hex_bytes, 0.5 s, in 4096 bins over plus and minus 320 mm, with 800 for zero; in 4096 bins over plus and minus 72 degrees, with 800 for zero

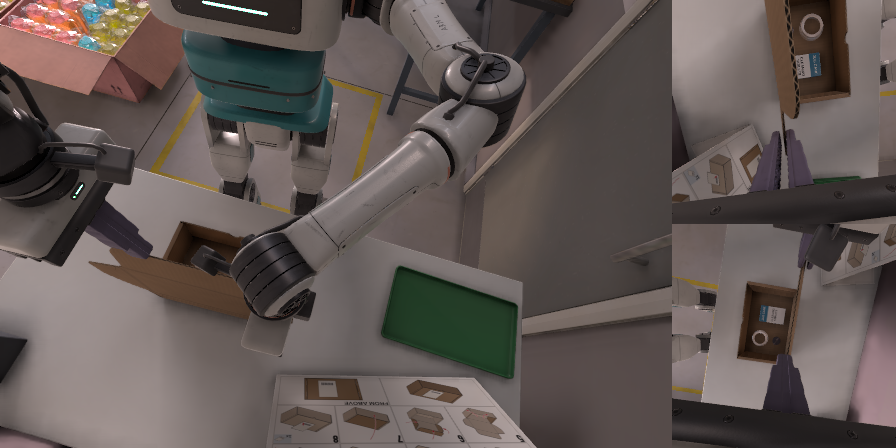R -213 447 149, 10 99 -5, -22 -2 -98, 0. L -22 563 81, 0 100 0, 22 0 97, 9. Base. Camera 1548, 11 91 40, 99 -12 0

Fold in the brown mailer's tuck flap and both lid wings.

7EF6FF8B06728007DDFF48028027FF8027F8800FEA800800800
